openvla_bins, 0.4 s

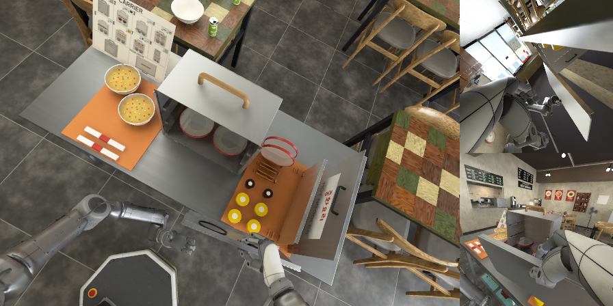R 37 279 704, -63 0 78, 20 -97 16, 0, tips 17 41 133, 25 56 135, 4 54 132, -11 51 130. L -193 344 920, 25 -31 -92, -89 -44 -9, 69, tips 12 -8 134, 25 -94 135, 6 -94 135, -12 -94 131. Base. Camera 1077, 17 -33 -93

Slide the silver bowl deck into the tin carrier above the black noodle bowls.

100 128 126 147 103 55 0 127 128 127 128 131 129 128 128 128 128 128 128 128 128 128 128 128 128 171 128 128 128 128 128 128 128 128 128 128 128 128 128 128 128
